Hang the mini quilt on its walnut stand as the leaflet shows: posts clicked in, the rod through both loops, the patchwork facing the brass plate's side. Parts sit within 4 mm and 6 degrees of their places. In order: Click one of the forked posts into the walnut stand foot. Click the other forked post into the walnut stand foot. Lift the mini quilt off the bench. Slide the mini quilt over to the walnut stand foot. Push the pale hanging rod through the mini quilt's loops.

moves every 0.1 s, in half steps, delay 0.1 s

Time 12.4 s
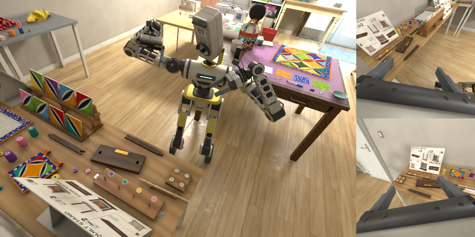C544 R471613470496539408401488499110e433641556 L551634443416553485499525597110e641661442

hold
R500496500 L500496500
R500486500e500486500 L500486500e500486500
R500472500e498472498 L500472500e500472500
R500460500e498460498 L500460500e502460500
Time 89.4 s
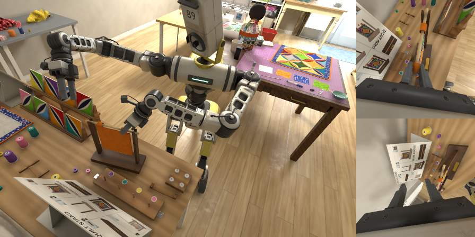C544 R406621393522573435505566575049e412613491 L452658389440580494523525594017e555627379

hold
hold
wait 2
L500500500500500500533
hold
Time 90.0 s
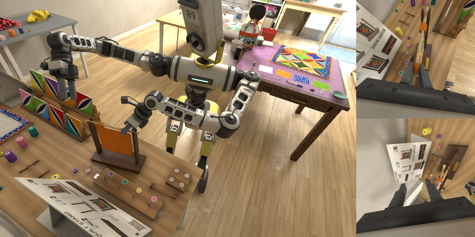C544 R406621393522573435505566575049e412613491 L452658389440580494523525594017e555628379

hold
hold
hold
L502498500
L506492501
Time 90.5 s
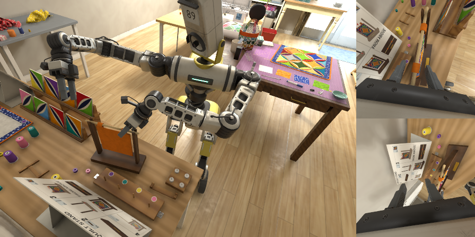C544 R406621393522573435505566575049e412613491 L452658389440580494523525594050e555628379

L512482500
L522470502
L532458502
L542446504
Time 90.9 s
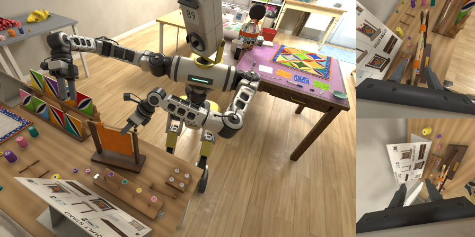C544 R406621393522573435505566575049e412613491 L456654389440580494523525594050e557626377

L548436505
L546438507
L540448506
L528462503
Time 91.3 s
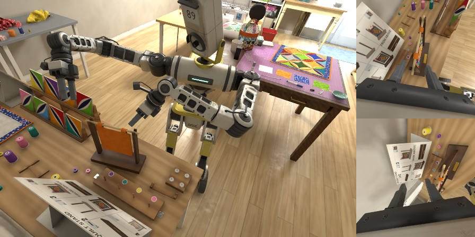C544 R406621393522573435505566575049e412613491 L465641390440580494523525594050e563620374

L518476501
L508488502
hold
hold
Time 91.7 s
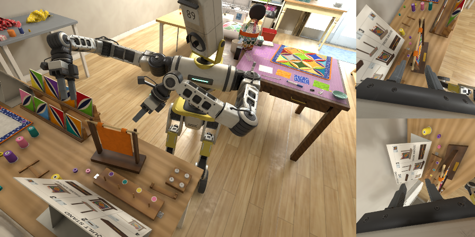C544 R406621393522573435505566575049e412613491 L469636391440580494523525594050e566617373

hold
hold
L500500500
hold
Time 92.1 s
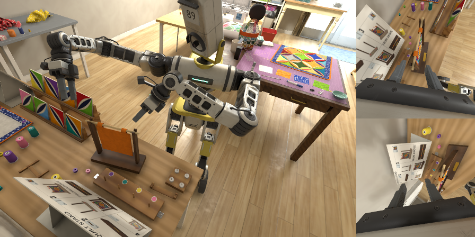C544 R406621393522573435505566575049e412613491 L469637391440580494523525594050e566617373

hold
hold
hold
hold
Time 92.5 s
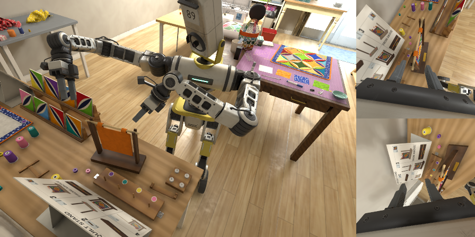C544 R406621393522573435505566575049e412613491 L469636391440580494523525594050e566617373

done
